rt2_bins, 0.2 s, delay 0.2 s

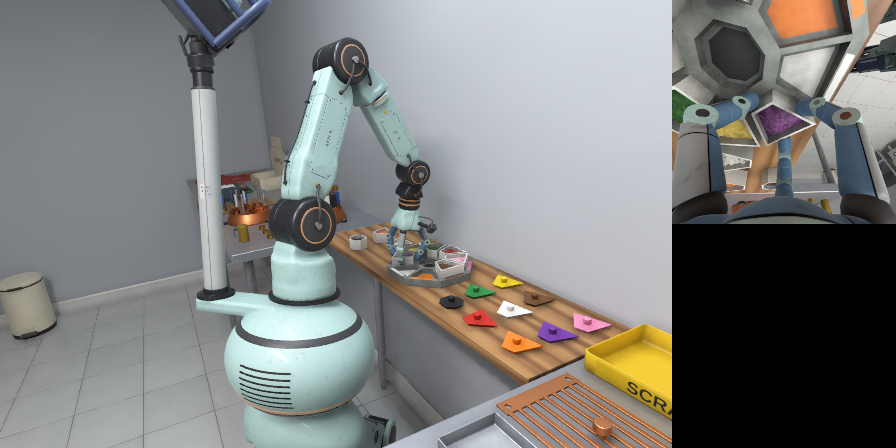R 279 -157 43, -1 13 -99, -46 88 12, 54, tips 0 -40 147, 20 12 146, -35 21 147. Camera -854 -420 512, 88 36 -29, 36 -93 -9

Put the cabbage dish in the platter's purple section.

0 128 128 128 128 128 128 122 128 126 128 138 134 129 126 129 128
